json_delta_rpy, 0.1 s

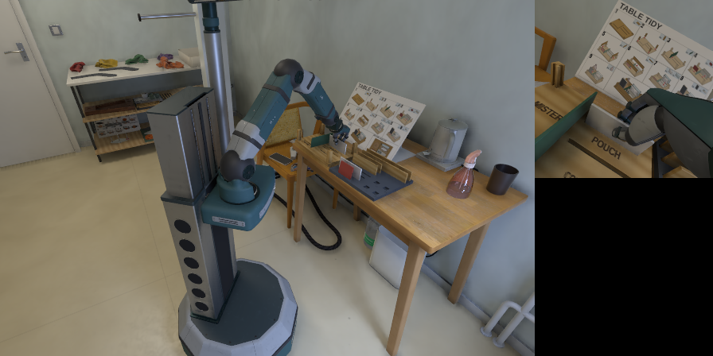R 355 594 811, -12 26 -96, 72 68 9, 1, tips 17 39 124, 24 55 125, 7 54 126. Base. Camera 378 -752 1475, -23 80 -56, 96 27 -2

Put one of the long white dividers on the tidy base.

{"arm": {"grip": 0.05, "thumb": {"thumb_x": 0.0, "thumb_y": -2.1, "thumb_z": 0.1}, "index": {"index_x": 0.0, "index_y": 2.4, "index_z": 0.0}, "middle": {"middle_x": 0.0, "middle_y": 2.2, "middle_z": 0.1}}}
